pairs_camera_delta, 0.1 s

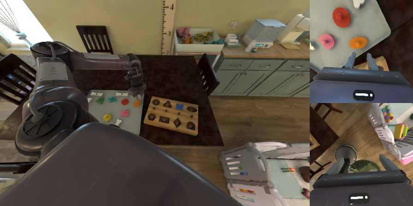R 550 207 305, 0 57 82, 82 47 -32, 110. L -110 -36 746, 0 57 82, 69 -59 41, 34. Base. Head 35 55. Camera 671, 0 -57 -82

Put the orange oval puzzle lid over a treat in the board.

R: position x=+0 y=+0 z=+0 rotation rx=+0.0 ry=+0.0 rz=+0.0 | L: position x=-25 y=+4 z=+13 rotation rx=+0.2 ry=-0.5 rz=-0.8 | base forward=+0 left=+0 turn_left=+0.0 | head pan=-0.1 tilt=+0.0
